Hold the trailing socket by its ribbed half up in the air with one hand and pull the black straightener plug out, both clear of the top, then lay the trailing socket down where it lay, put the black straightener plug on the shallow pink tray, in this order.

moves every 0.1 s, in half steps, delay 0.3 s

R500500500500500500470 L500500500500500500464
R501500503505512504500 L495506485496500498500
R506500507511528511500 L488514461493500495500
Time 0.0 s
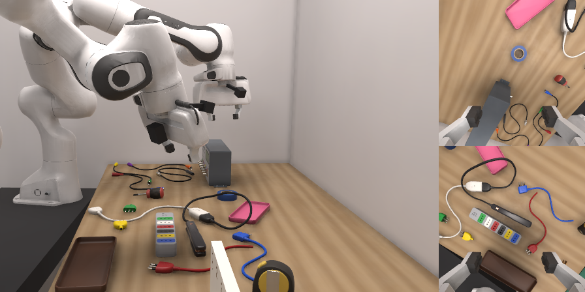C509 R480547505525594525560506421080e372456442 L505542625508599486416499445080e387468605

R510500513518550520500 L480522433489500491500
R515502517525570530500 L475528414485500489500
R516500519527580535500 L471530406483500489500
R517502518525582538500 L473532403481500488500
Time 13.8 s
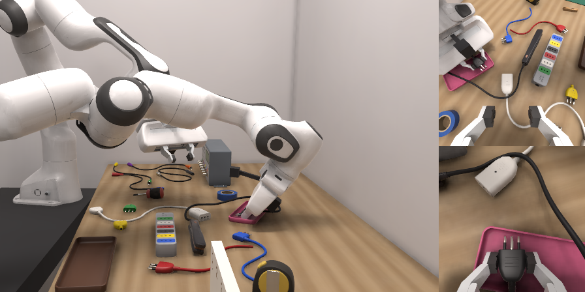C509 R519598560442581512520500598046e442526511 L476564571539572442417500445044e365461611

hold
R508492497500500496500
R513484495497500492500
R516476493497500490500
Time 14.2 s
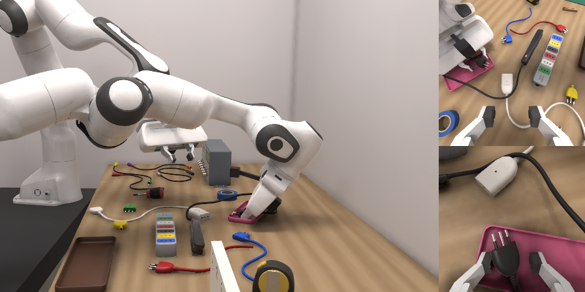C509 R519598560442581512520500598046e442526511 L476564571538572442417500445044e365461611

R514476493499502493500
R512464492500504496500
R506452490499506497514
R495436481499512502500e482442508
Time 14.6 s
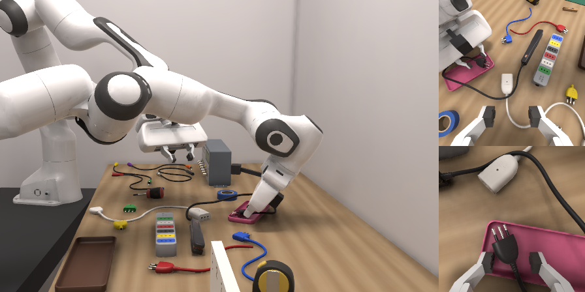C509 R521595559446584511520500598046e442523512 L476564571538572442417500445044e365461611

R486424471502518505500e475424507
R483418463502522505500e472416499
R480416459501522507500e471420492
R481430466501518507500
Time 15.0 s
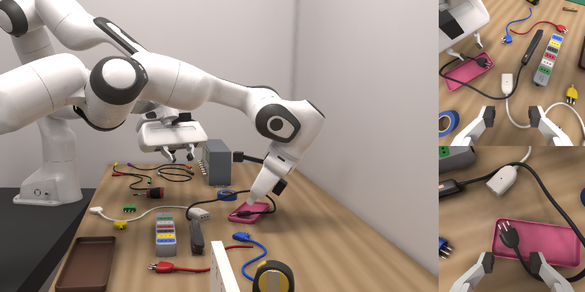C509 R522585556448584514525500597046e439514513 L476564571538572442417500445044e365461611

R486450475502512505500
R492474488
hold
hold
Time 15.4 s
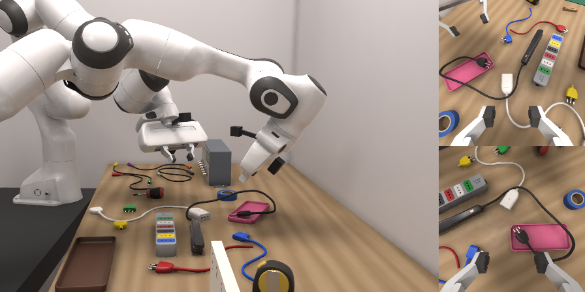C509 R518566547447581525542499591060e432495511 L476564571538572442417500445044e365461611

hold
hold
R500500500
hold
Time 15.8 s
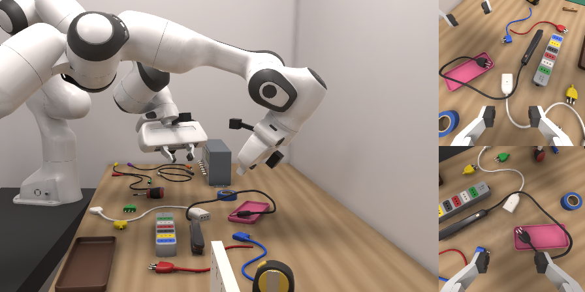C509 R517564546447581525543500590060e432494511 L476564571538572442417500445044e365461611

hold
hold
hold
hold
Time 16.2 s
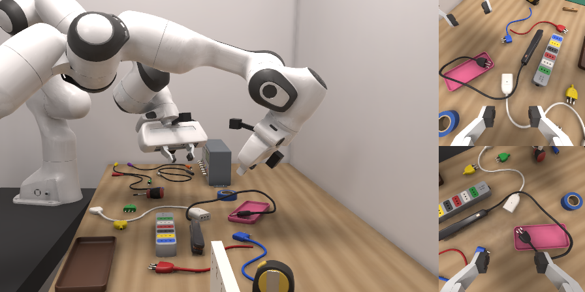C509 R517564546447581525543500590060e432494511 L476564571538572442417500445044e365461611

hold
hold
hold
hold
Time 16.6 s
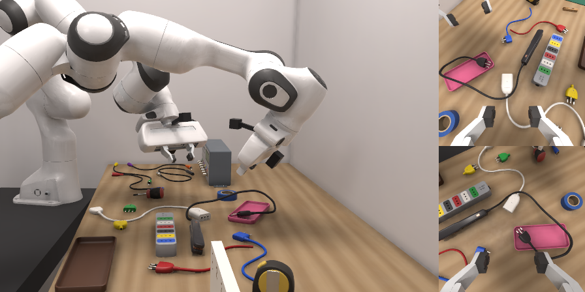C509 R517564546447581525543500590060e432494511 L476564571538572442417500445044e365461611

done
